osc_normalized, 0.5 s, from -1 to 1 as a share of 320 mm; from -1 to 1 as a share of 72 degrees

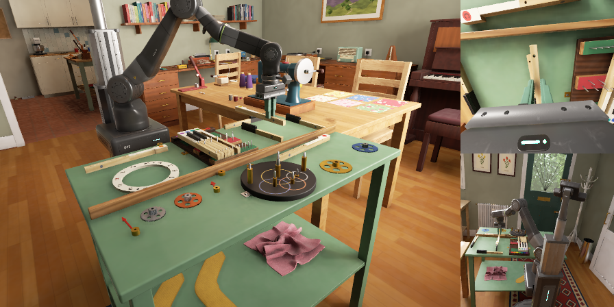R 552 386 105, -1 0 -100, 1 -100 0, 12. Base. Camera 1339 -357 410, -75 52 -39, 59 81 -4

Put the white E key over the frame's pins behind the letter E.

[-0.005, -0.419, -0.001, 0.001, 0.008, -0.009, 1.00, 0.000, 0.000, 0.000]
